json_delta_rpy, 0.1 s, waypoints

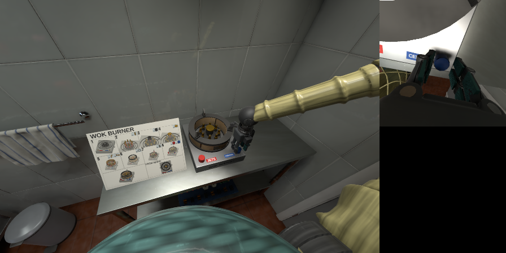R 518 -356 104, 2 -10 -100, 11 -99 10, 44. Base. Camera 132 -14 679, 71 -11 -69, -16 -99 0

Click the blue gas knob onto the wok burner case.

{"arm": {"position": {"x": -0.8, "y": 1.0, "z": 62.0}, "rotation": {"roll": 0.2, "pitch": 0.3, "yaw": 0.0}}}
